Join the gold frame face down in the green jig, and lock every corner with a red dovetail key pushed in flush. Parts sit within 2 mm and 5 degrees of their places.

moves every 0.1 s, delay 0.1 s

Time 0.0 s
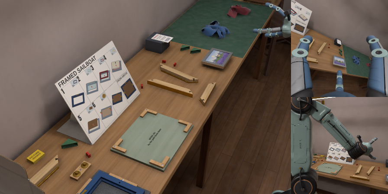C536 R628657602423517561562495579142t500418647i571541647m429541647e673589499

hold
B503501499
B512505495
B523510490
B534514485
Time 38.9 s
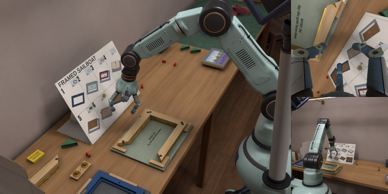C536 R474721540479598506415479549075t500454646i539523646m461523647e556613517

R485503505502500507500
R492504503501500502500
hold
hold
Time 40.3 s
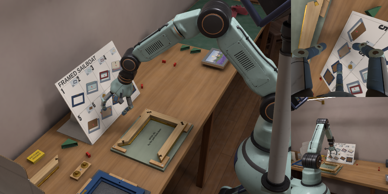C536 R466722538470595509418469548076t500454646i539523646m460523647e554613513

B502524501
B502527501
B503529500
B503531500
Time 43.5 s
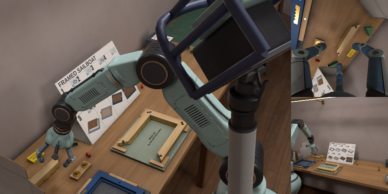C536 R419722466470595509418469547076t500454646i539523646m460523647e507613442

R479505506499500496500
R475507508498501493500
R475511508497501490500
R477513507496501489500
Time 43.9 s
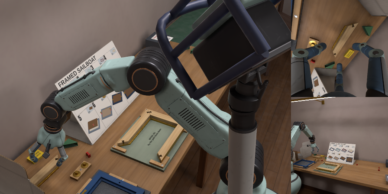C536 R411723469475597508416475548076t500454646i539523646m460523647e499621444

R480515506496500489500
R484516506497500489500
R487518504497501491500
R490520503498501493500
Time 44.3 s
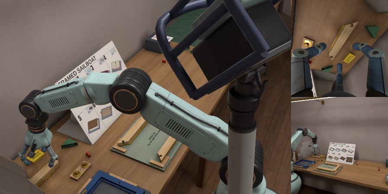C536 R403730472493600502414492550076t500454646i539523646m460523647e487640448

R494518502499500496500
R497515501500500498500
R499509501
hold
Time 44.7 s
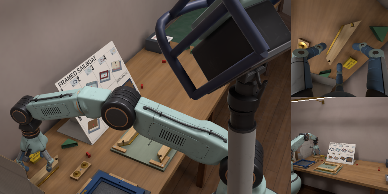C536 R400737472500600500414500551076t500454646i539523646m460523647e481655449

hold
hold
R499505500t500512500i490494500m510494500
R499511500
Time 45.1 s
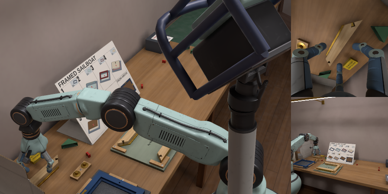C536 R400738473500600500414500551075t500454646i539523646m461523647e481655449

R499518500t500512500i490494500m511494500
R499521500t500511500i490494500m510494500
R499517500t500503500i496497499m505497499
R500511500t500503500i497498500m504498500
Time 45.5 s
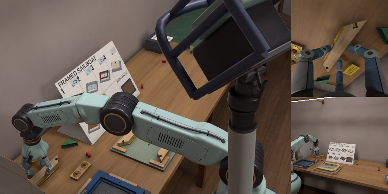C536 R399746473500600500414500551046t500470646i527516647m473515647e480659450

R500506500i498498499m503498499
Rt500506498i495496498m506496498
Rt500506498i494496498
Rt500506498m505496498
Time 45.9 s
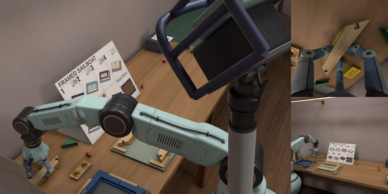C536 R399748473500600500414500551041t500470646i524515646m477515646e479661450

Rm503496499
Rt500506499i498496500m502495499
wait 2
Ri499495499
hold
R500499500
R501492500
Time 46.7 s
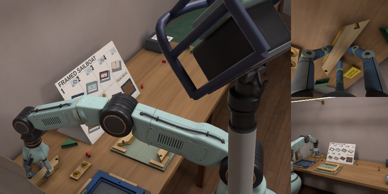C536 R399748473500600500414500551039t500470647i522514646m478514646e479661450

R502484501i500495499m501495499
R507476502500496502500t500506498i497497498m504497498
R513473504501492505500
R519475505503490507500
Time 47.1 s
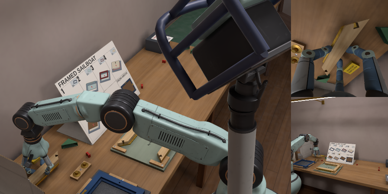C536 R401742473499600500413499549039t500470647i523514646m478514646e481655450

R522480506504489509500
R524484506506488511500
R527486507507488512500i498497499m502496499
R532488508509486513500
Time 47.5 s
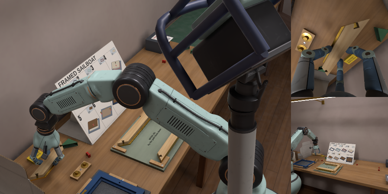C536 R409733476485599505407484533038t500470647i522514645m479514645e492632449

R536489509511484512500
R544489510513479508500
R553489514515474503500
R558490516514471496500i499496499m501495499
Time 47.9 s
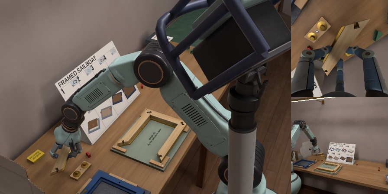C536 R424728480465593514407464505038t500470647i521514645m479514645e508614447

R560493517513470490500
R560496517512469487500i498497499m503496499
R559498517510469485500
R557500517505470482500
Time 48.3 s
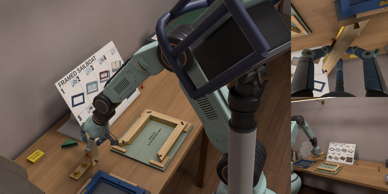C536 R450725487467593517413477457038t500470647i522514645m479514645e523603447

R556503517500471480500
R557507518496472479500
R556510518493474480500
R548517515493479485500
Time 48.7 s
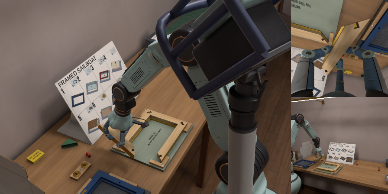C536 R475726494487599509436498423038t500470647i521514645m479514645e529601450

R537522512495484491500
R521520506498492496500
R508514502
hold
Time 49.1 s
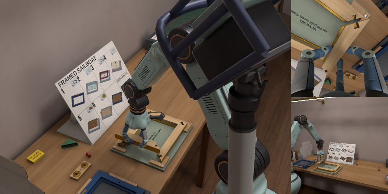C536 R491733498499600500456499410038t500470647i521514645m480514645e529604457

hold
hold
R500502498502499501500
R500503496503499502500
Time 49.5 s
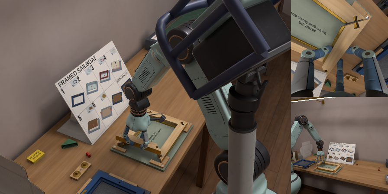C536 R492735498500600500456500410038t500470647i521514645m480514645e528605458

R501507495504500503500
R501511496503500503500
R500513498
R500514499
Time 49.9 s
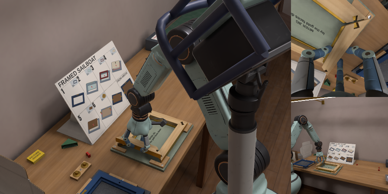C536 R492738497496600505457503410038t500470647i521514645m480514645e528604457

R501511500501501500500
R502507500501502500500
R503504500500503500500
R504502500499503500500
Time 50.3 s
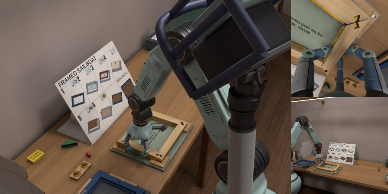C536 R492743497496600506456503410038t500470647i521514645m480514645e526607459

R502502500499502499500
R501504500499501497500
R499505501498501496500
R498506501498500496500
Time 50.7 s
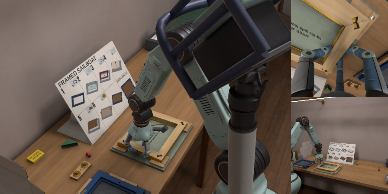C536 R493744497498600505453503412037t500470647i521514645m480514645e525608460

hold
R499501499
R499501499
hold
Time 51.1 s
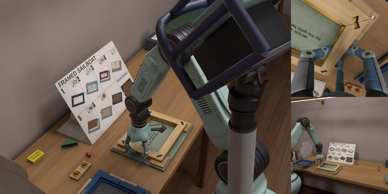C536 R493746497502600503453503412037t500470647i521514645m480514645e523609462

hold
Rt500503499i499498500m500498500
R500500500t500501500i499500500m499500500
Rt500498500i502501500m498501500
R500499500t500496500i504502500m496502500
R499493500t500490500i512506501m487506501
R500487500t500490500i512505501m487506501
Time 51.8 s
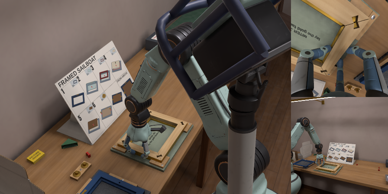C536 R493745497502600503453503412043t500466647i523515645m478515645e523609461

R500483500t500495500
R500484500i505502501m494502501
R500490501
R500498500499500499500
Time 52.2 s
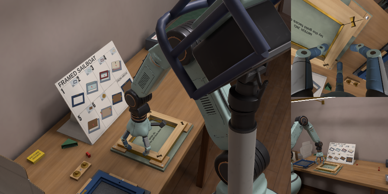C536 R493739497501600503453503412064t500459647i534520646m466520646e526606458

R500500500i501500500
hold
R499499500t500506500i495497500m505497500
R496496500500501500500t500512500i490494500m511494500
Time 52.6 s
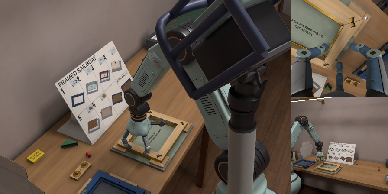C536 R493738497502600502453503412063t500460647i534520647m466520647e526606458

R492493500500504501500t500513500i490494500m511494500
R488492500501514501500t500503499i497498499m503498499
R485494500502524502500t500506498i492495497m507495497
R483496499502530504500t500502499i498499499m502499499
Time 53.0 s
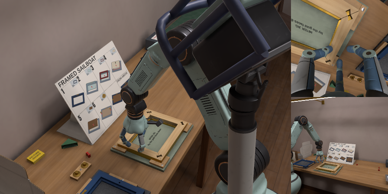C536 R489735497501600503441503420043t500470646i526515646m474515646e526605457

R483497499502533506500t500506499i495497499m506496499
R484497500501534507500t500505499i496498499m505497499
R485498500501534507500
R485499500501533507500t500498501i501501501m499501501
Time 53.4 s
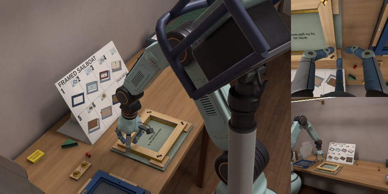C536 R481734497495600506409498458030t500477645i520512645m480511645e525605456

R486499499500532508500t500496502i503502502m496503502
R487499499500533510500
R487499499500533510500
R487499499498533510500
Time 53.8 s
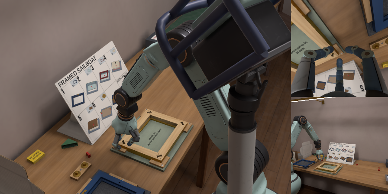C536 R474734497486598512402485511036t500473647i522513646m478513646e525605454

R487500499497533510500
R488501500496532510500
R488501500495532509500
R487500500494533508500
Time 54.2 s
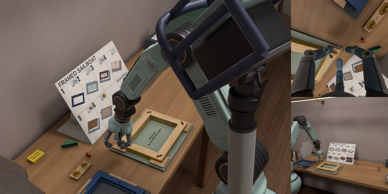C536 R469734496480597515419475552037t500473647i523513646m477513646e524605454

R487500499494532508500
R487500499493533507500
R487500500491533506500
R486501500490533505500
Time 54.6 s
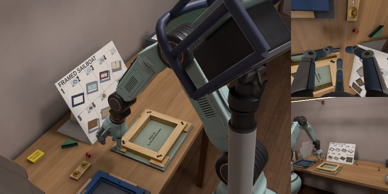C536 R464734496478596516456475586037t500473647i523513646m477513646e522606454

R486502500490533503500
R486501500490533501500
R487501500490533500500
R486502500490533499500
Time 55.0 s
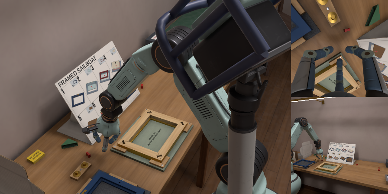C536 R458734496482597512504488599037t500473647i523513646m477513646e518609455

R486503500490533498500
R486502500490532497500
R486503500491532496500
R485504501492533494500
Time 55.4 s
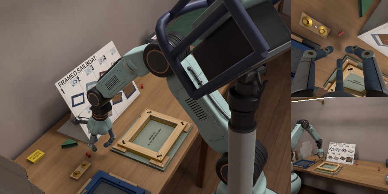C536 R452735496490599505550501587037t500473647i523513646m477514646e513614457

R484504501492533493500
R484505500494533493500
R484506500495532493500
R484508500497531494500
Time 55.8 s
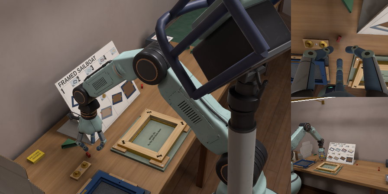C536 R445738496502600496589500546037t500473647i523513646m477514646e503625461

R487510500498527495500
R491510500499519497500
R495509500500510499500
hold
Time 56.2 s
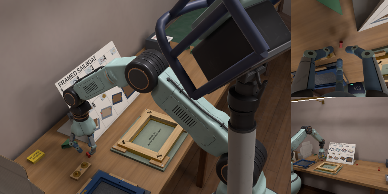C536 R441741496506600493598496520037t500473647i523513646m477514646e499631463

R500502500
hold
hold
R501503502t500505500i497498500m504497500
R502507503
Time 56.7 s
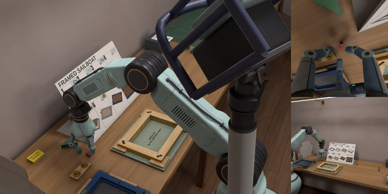C536 R440742496506600493598496518037t500473647i523513646m477514646e499632463

R502512503t500505500i497498500
R501515502t500505500i496498500m504498500
R500513501t500505500i497498500m504498500
R500508500t500505500i496498500m504498500
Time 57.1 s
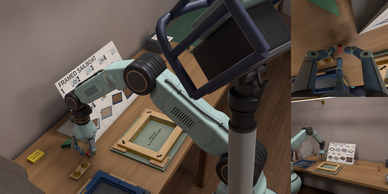C536 R441748497506600493598496518025t500480647i519511646m482510647e498635465

R500504500t500505500i496498500m504498500
Rt500505500i496498500m504498500
Rt500505500i496498500m504497500
Rt500505500i496498500m504497500
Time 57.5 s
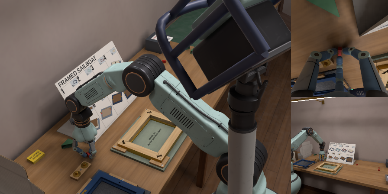C536 R441749497506600493598496518016t500486647i515509646m486508647e497636465

Rt500505500i496497500m504497500
Rt500505500i496497500m505498500
Rt500501500i500499500m501500500
Rt500504497i496497497m505497497
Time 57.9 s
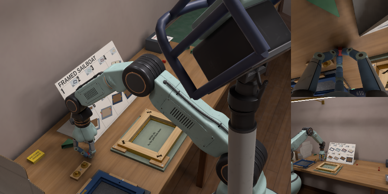C536 R441749497506600493598496518008t500490647i512507647m489506647e497636465

R500500500t500505497i494496496m506496496
R500497500t500506497i493496496m506496496
R501492500i494497497
R503483501501501501500m505497498
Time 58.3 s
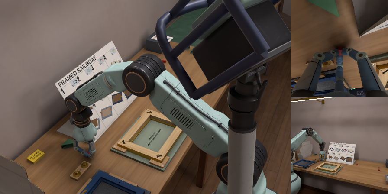C536 R441749497506600493598496518005t500491647i511507646m491505646e497635465

R507477502502503502500t500504498i496497498m504497498
R517474505506506507500
R527476507509510511500
R538480509508513511500
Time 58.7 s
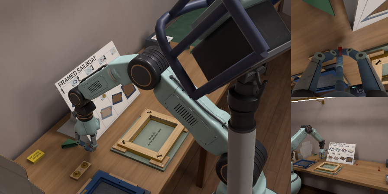C536 R445740498500600497599500514005t500491647i511507646m491506646e503626462

R545485513504515508500
R547492516491515501500
R544498517479514496500
R538505515478511496500i495497498
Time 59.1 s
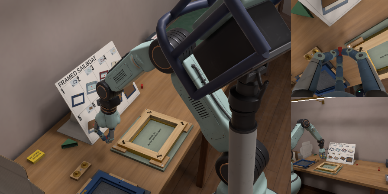C536 R463733503490599501599511492006t500491647i511507646m491506646e517613461

R531511512483507497500t500505498i494496497m505496497
R518512506491504498500i495497498
R506510501t500504498m504497498
R501505500
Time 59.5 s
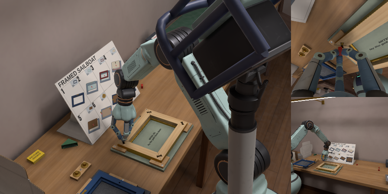C536 R476737508492597478598503479005t500491647i511507646m491505646e520617472

R500502500
hold
hold
R499502500501502500500
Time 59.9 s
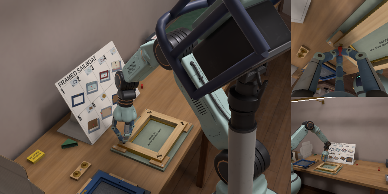C536 R476738508493597478598502478006t500491647i511507647m491505647e520618472

R499504501502504501500
R500505501502503501500
R500505500501501500500
R500504500
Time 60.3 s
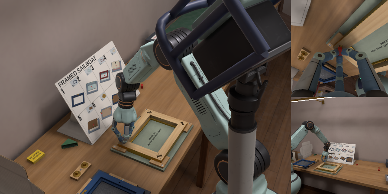C536 R476740508491598480597504475006t500491647i511507647m491505647e520618472

R500502501
R501501503
R501501503
R500502501504500497500
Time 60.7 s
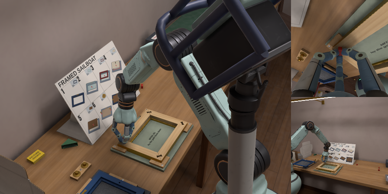C536 R476741509491598480597503475005t500491647i511507647m490505647e520619473

R499502499508500495500
R498502497509500494500
R498502497507500494500i496496497m505496497
R498502498504500496500
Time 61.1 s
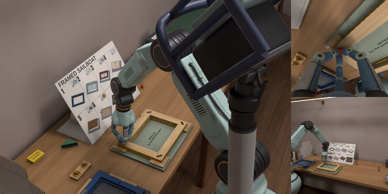C536 R476741508499599490597499475005t500491647i510507647m490505647e518618470

R499501500502500499500i496496498m504497498
hold
Rm505497498
Rt500503499i497497498m504497498
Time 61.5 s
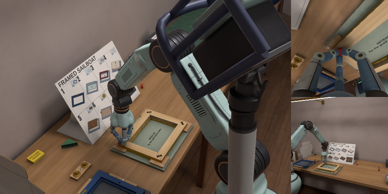C536 R475742508500600493597498475005t500491647i510507646m490505647e517617469

Rt500501499i499499499m501499499
Rt500499500i501501500m499501500
Rt500497500i503502500m497502500
Rt500495500i505503500m495502500
Rt500488500i509504500m493504500
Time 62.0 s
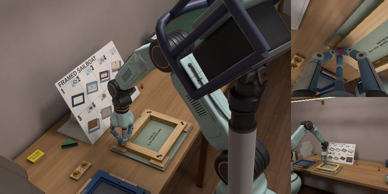C536 R475742508500600493597498475009t500490646i512508646m489506647e517617469

Rt500487500i510504500
Rt500489500i509504501m497502500
R500500500i507503501m499501500
R500495500t500501500
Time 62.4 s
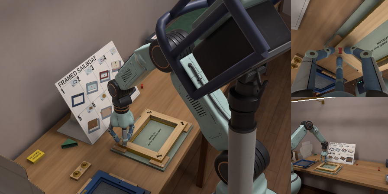C536 R475742508500600493597498475029t500476646i521512646m483510647e517617469

R500491501t500504500
R499490506502500500500i497498501
R497492512504500500500i494497500
R497497514505500500500
